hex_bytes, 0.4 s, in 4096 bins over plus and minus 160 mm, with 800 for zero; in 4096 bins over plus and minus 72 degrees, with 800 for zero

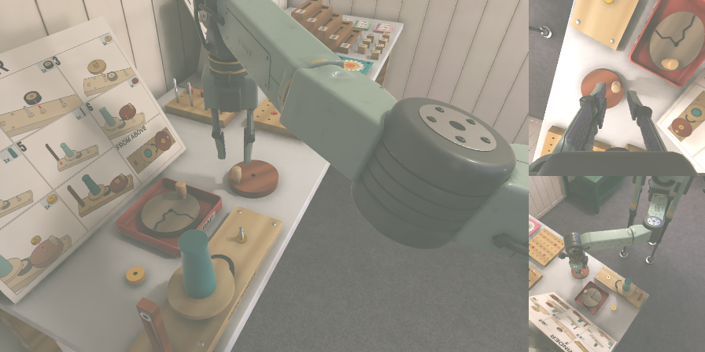R -50 388 539, 0 100 0, -100 0 -3, 33. Camera 485, 1 64 77, 100 -1 0

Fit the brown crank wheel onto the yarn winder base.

7F67D98447F88027DAB95
